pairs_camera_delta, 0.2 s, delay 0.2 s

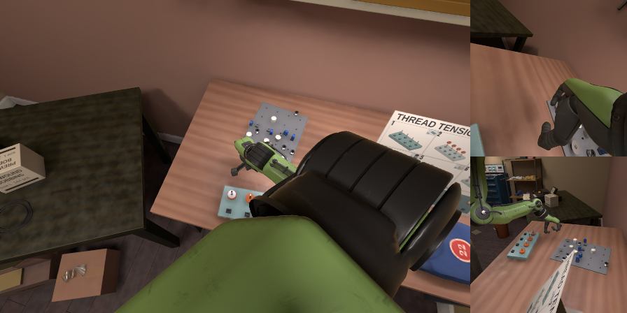R 30 9 816, 6 45 89, -37 -82 44, 24, tips 16 20 107, 17 74 107, 6 44 74, -10 40 66. Base. Head -40 62. Camera 785, 0 -47 -88

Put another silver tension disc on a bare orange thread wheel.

position x=+24 y=-58 z=+47 rotation rx=+0.9 ry=+5.8 rz=+6.4 grip=-1 index index_x=+0 index_y=+0 index_z=+0 middle middle_x=+0 middle_y=+0 middle_z=+0 ring ring_x=+0 ring_y=+0 ring_z=+0 | base forward=+0 left=+0 turn_left=+0.0 | head pan=+0.1 tilt=+0.0
